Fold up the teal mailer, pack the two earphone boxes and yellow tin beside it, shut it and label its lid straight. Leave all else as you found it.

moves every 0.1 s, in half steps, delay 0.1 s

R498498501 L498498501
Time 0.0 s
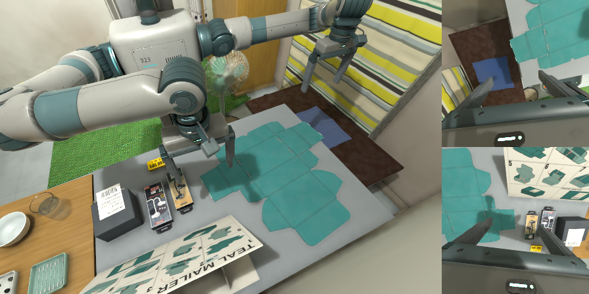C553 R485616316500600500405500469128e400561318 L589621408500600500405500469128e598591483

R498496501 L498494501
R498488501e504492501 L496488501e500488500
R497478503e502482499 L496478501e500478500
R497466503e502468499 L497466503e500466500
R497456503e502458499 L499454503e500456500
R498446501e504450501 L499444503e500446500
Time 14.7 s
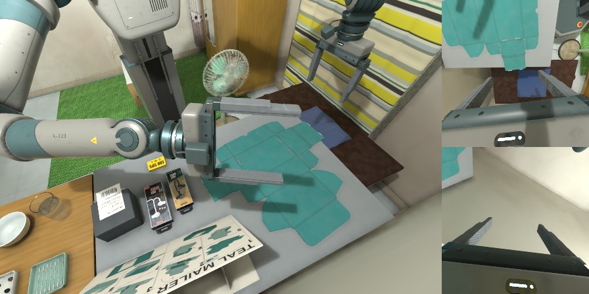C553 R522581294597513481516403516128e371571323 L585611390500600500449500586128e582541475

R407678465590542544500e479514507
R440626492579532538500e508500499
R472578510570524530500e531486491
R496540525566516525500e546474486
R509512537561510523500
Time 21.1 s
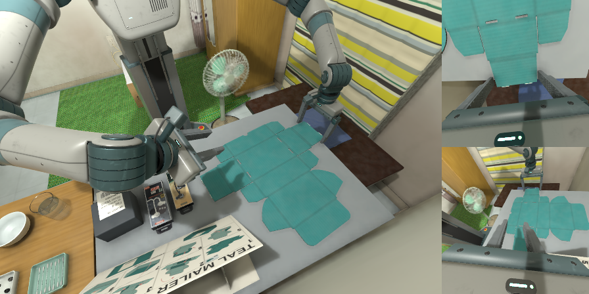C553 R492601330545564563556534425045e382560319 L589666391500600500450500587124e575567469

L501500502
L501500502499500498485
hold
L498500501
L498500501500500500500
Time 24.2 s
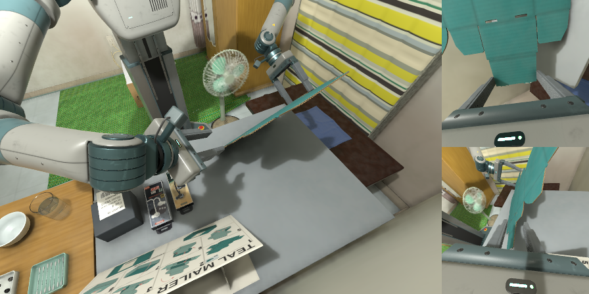C553 R493601330545564563556534425045e382560319 L575636411550553432468585543117e571565529

hold
R518502508512502504500 L499498503
R540506516524506506500
R557512522533508509500
R561516527533508509500
R557524541526506508500
R554534555e554530519 L498498501
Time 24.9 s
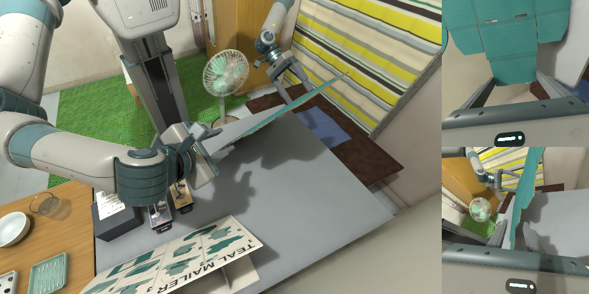C553 R502604333544554572551551430045e396566322 L576636411550553432468585543117e571565529

R548544568e540530518
R544548571e532530518
R539546569500500500500e530532519
R533538556e527526516
R520524538
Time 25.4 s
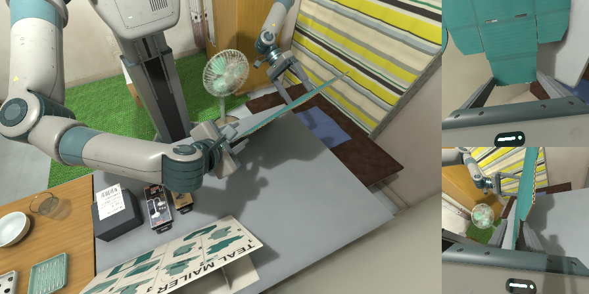C553 R512612346544552573549555432045e401571325 L576636412550553432468585543117e571565529

hold
hold
R496498501500500500460
R496498501500500500460
R498498501500500500468
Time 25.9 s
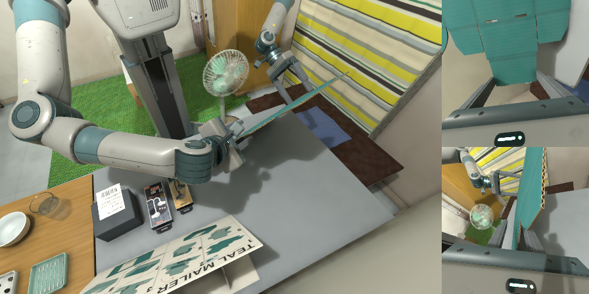C553 R514616351544552574549555432017e403573326 L576636411550553432468585543117e571565529

hold
R499498498499500498500 L497498499
R503506490496500495500 L505508490
R510518481491500493500 L512520479
R515528478488500489500 L518532472
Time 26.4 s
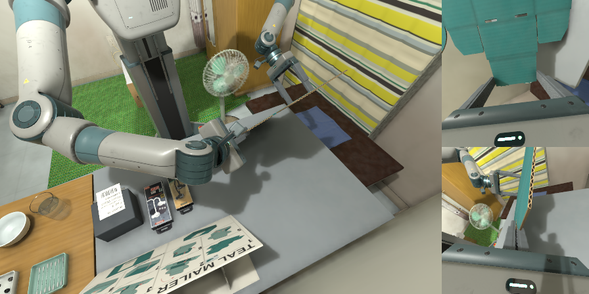C553 R515617349544553573550552431003e404573326 L577638410550553431469585543117e571566528

R515536478485502488500 L518538472
R512540481483502487500 L513542478
R508542487482502485500 L510542481e499526473
R504540492479502484500 L506540487
R501538496477502483500 L503538490502500499500
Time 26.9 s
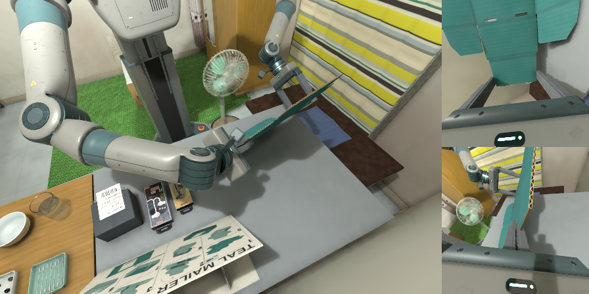C553 R518625346549557566554539426003e404576328 L580647405550553432468585543117e571571523

R503534490474502482500 L505532490513500506500
R509534484473500478500 L508526487525500517511
R513534478470500477500 L510522486534500524500
R515534478466500476500e485516505 L510518486537500525500
R514540480466500476500e479518505 L504512492534500524500
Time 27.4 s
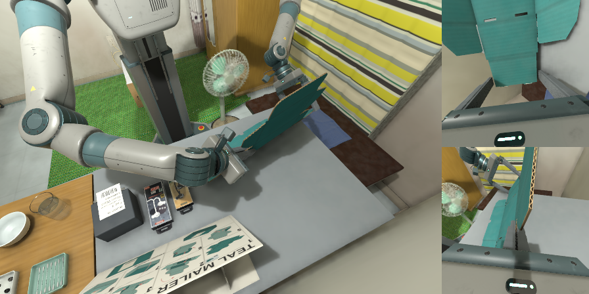C553 R520632343557560556558519421003e401580329 L582652403544567440460574554127e573570517

R511542483465500474500 L498500501528500520500
R508544487465500474500 L489478512517500513500
R507544489465500474500 L480462522509500507491
R505548490465500474500 L474466528509498514500
R504552492466502476500 L471476527511496524488
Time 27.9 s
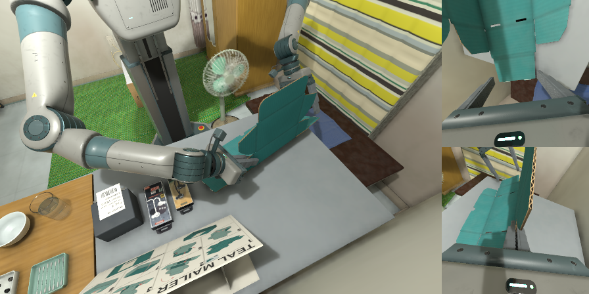C553 R523643339569561539558485420003e394587331 L580649405534582453451558566119e577562513

R501556496466500476500 L473490525513496531500
R499558498466500476500 L472496523515494535490
R498562501465500474500 L470500523515494537500
R497560503463500473500e474554539 L470500523516494539489
R495546504460500472500e470548536 L471500525516494539500
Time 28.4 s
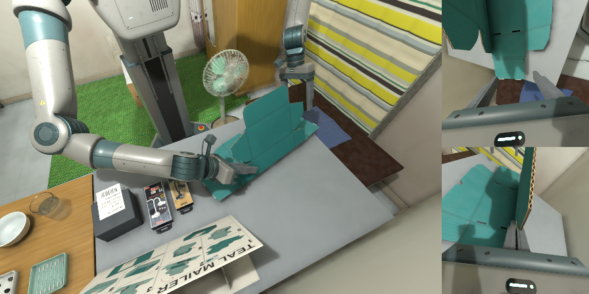C553 R523656338580555524553455428003e388597338 L574649410513592463436536568087e578557514

R492528507460500472500e467542533 L471500525516494539490
R492514507462502471500e467538533 L471500525516494539500
R493506509463502475500e471536532 L468500524516494539487
R494504506474500482500 L461502520513492536500
L450502516507488531483
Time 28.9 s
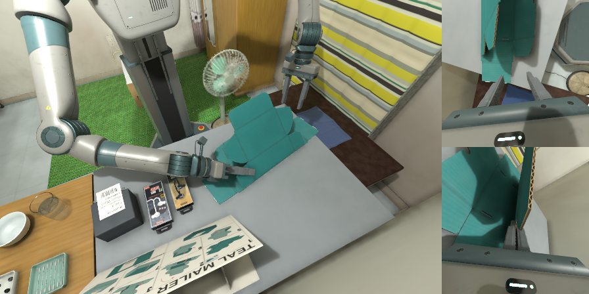C553 R522660340590543510541429443003e381605344 L568649415487596473426509567064e579555513

L434504513496482525500e496502514
R498498501500500500500 L422508509486474520483
R499496498511500507500 L411510506480470516500
R501492497525500517500 L406508504478468514482
R502490495534500524500 L404506504478468514500
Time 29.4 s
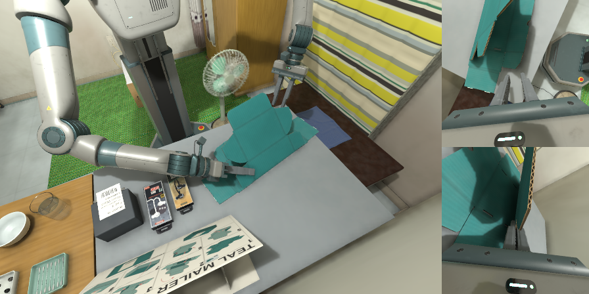C553 R523660339588545513543432441003e382604343 L552651417479590462415502552012e577556519

R504490492539500526500 L403508503478468514488
R504492492539500526500 L402510494478468514500
R504492492539500526500 L405514483479468512500
R504494492537500527500 L406518463484470508500
R506494492537500527500 L408524444487472505500
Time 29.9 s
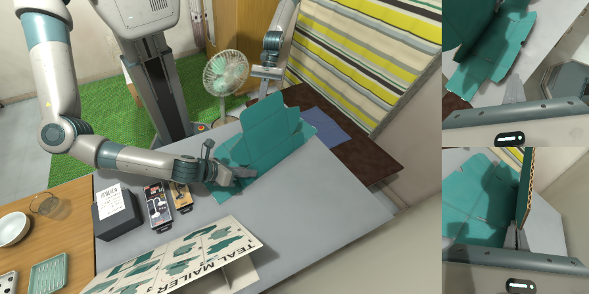C553 R524658338578556526554459426003e389599339 L534654415482582446405501532000e574562524

R505496490537502525500 L409530430491472503500
R507496489537502527500 L412532425492472503500
R507498489537502527500 L412532425492472501500
R505498490535500526500 L418530430492474501500e438620433
R504498492523500517500 L440520451494482500500e452582449
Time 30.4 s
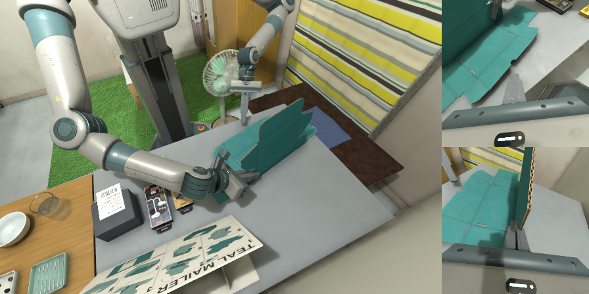C553 R525658336565561545559496419003e406592338 L514662399493577437401500511000e562592512

R501500497512500509500 L470510475e475540471
hold
hold
L498498501
hold
hold
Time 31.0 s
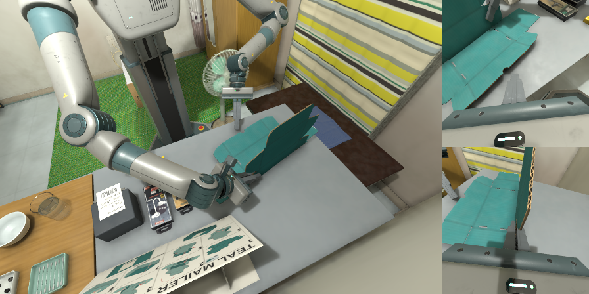C553 R526658335562562548559503419003e410591338 L510663395495577436400500507000e559597508

hold
hold
L497500499
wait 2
L498498501
hold
L499500490
L497502467
L496504446
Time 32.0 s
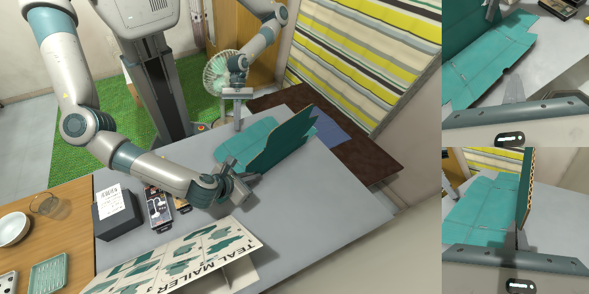C553 R526658335562562548559503419003e410591338 L510663393495577436400500507000e559598507

L494502434
L493492439
L496476448
L503462454
L513450464
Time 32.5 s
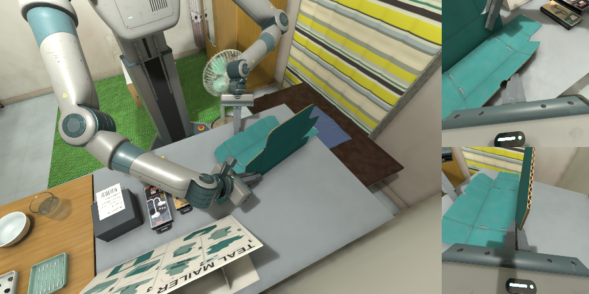C553 R526658334563562548559503419003e410591338 L510661382495577436400500507000e558600496

L520446465
L528450460
L532460453
L534472447
L536486445e514478455
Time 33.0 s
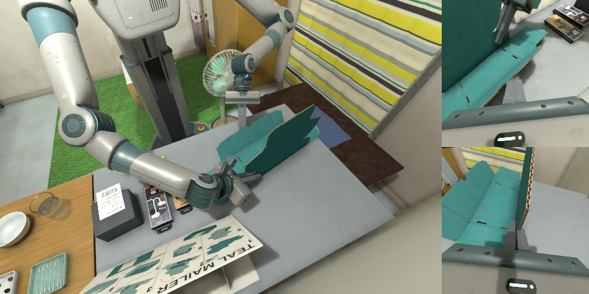C553 R526658334563562547558502419003e409591338 L514652374495577436400500507000e561597491

L541498441
L541512441
L537524444
L529524458
L520516472
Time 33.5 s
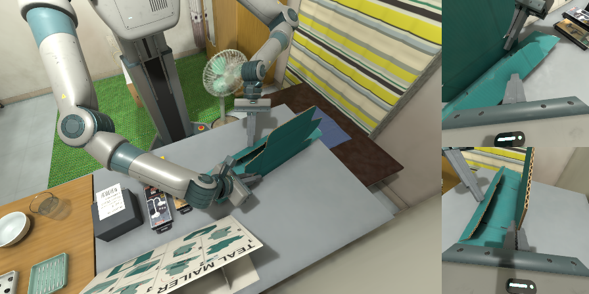C553 R526658333564562545557501418003e408591338 L523655363495577437400499507000e563593482

hold
hold
hold
hold
hold
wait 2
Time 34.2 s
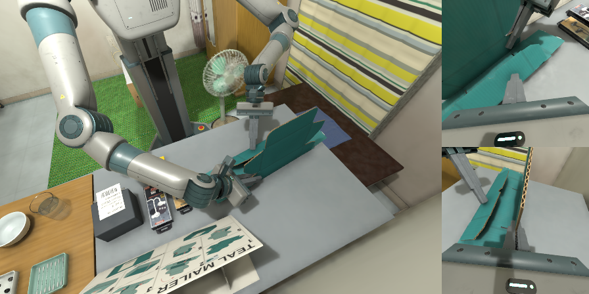C553 R526658333565562544556500417003e408591338 L524656362495578437400499507000e563593481

hold
hold
hold
hold
hold
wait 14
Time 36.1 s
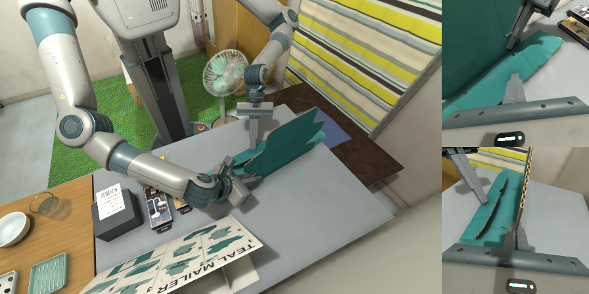C553 R526658333565562544556500417003e408591338 L524656362495578437400499507000e563593481

hold
hold
hold
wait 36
L502496493
L494486502
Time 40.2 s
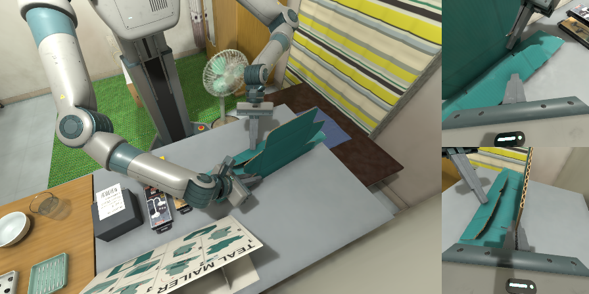C553 R526658333565562544556500417003e408591338 L524656362495578437400499507000e563593481

L486476515
L475472530
L469476543
L467484546
L471492542
